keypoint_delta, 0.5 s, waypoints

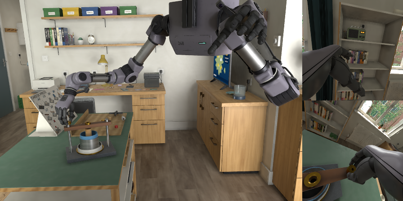R -437 411 1251, 1 100 1, -33 1 -94, 22, tips 15 30 124, 22 66 125, 5 67 125, -11 40 61, -27 37 56. L 161 9 582, -66 59 -46, -24 42 88, 96, tips 15 12 123, 26 -105 124, 5 -106 125, -16 -106 122, -40 -102 103. Base. Camera 607, -1 24 97, 100 2 0

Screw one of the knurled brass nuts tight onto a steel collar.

R499500498512501461486500534t504533486i499484495m500483493r500501496l500501496 L500500500499500500500500500 B500500500
